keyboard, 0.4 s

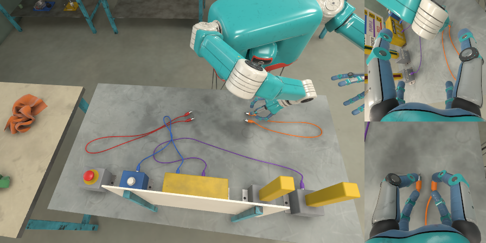R 273 790 476, -60 79 11, 69 44 58, 36, tips 0 -24 123, 25 0 123, 0 25 123, -25 0 123. L 509 589 410, -80 59 -8, -7 3 100, 126, tips 0 73 123, 73 0 123, 0 -73 123, -73 0 123. Base. Camera 860, -6 87 48, 100 7 0

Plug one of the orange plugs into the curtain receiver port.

R> d2 f20 w19 e2 x1
